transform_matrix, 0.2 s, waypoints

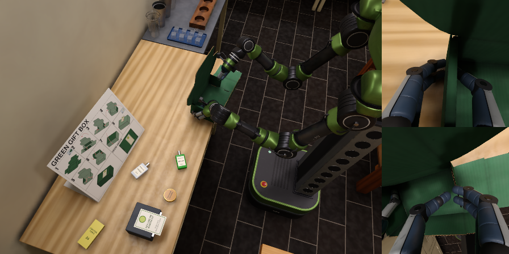R 620 -84 957, 32 9 -94, -30 -94 -19, 3, tips 0 2 143, 12 21 144, -12 23 145. L 685 127 890, 67 -9 -74, -14 -99 -2, 3, tips 0 15 144, 12 -5 146, -12 -5 145. Base. Camera 492 935 2089, 14 -51 -85, -95 -30 3
right matrix: 0.901 -0.296 0.317 0.620 -0.339 -0.936 0.090 -0.084 0.270 -0.189 -0.944 0.957; gripper: 0.003; thumb: 0.000 0.002 0.143; index: 0.012 0.021 0.144; middle: -0.012 0.023 0.145
left matrix: 0.729 -0.143 0.669 0.685 -0.116 -0.990 -0.085 0.127 0.674 -0.016 -0.738 0.890; gripper: 0.003; thumb: 0.000 0.015 0.144; index: 0.012 -0.005 0.146; middle: -0.012 -0.005 0.145
base: 0.000 0.000 0.000

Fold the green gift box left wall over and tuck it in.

right matrix: 0.882 -0.315 0.351 0.585 -0.375 -0.919 0.119 -0.102 0.285 -0.237 -0.929 0.980; gripper: 0.007; thumb: 0.000 -0.008 0.144; index: 0.012 0.019 0.144; middle: -0.012 0.021 0.146
left matrix: 0.726 -0.143 0.672 0.686 -0.120 -0.989 -0.081 0.127 0.677 -0.022 -0.736 0.889; gripper: 0.000; thumb: 0.000 -0.006 0.134; index: 0.012 0.010 0.138; middle: -0.012 0.008 0.138
